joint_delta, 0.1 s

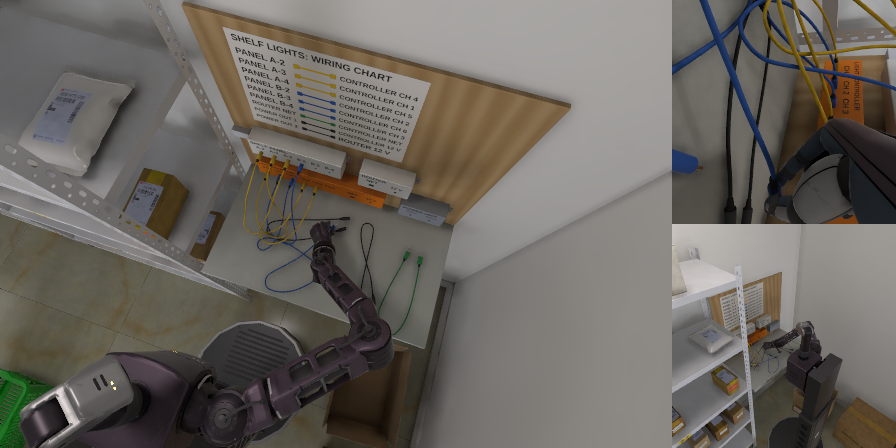R joints 89 51 -124 103 -2 -30 45, 578 -193 907, 63 -31 -71, 48 88 5, 1, tips 11 29 104, 13 49 106, 5 37 57, -8 34 50, -18 34 46. Torso joints 697. Base. Camera 250 -314 1977, 31 10 -94, 31 -95 1

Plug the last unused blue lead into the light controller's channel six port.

R565471456450536627465499t501507498i501493498m500500500r500500500l500500500 T499
